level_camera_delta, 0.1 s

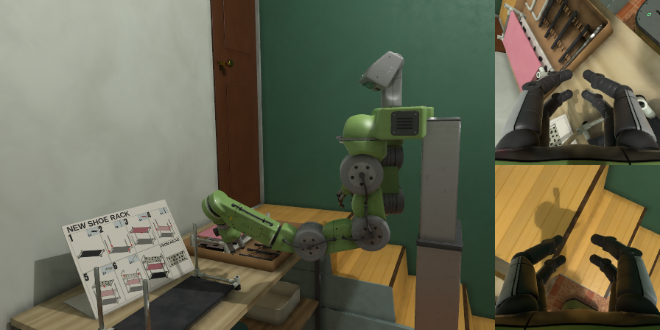R 518 480 1892, 1 83 56, 100 0 -2, 40, tips 18 -28 147, 18 28 147, -18 28 147, -18 -28 147. L -56 465 1277, 20 74 64, 32 57 -76, 14, tips 19 15 147, 18 -15 146, -18 -15 147, -18 15 147. Base. Camera 1373, 0 14 99, 100 3 0

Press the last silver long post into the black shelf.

R500500500500500500501t500500500i500500500m500500500r500500500 L514500508490514508501t500500500i500500500m500499500r500500500 B500500500
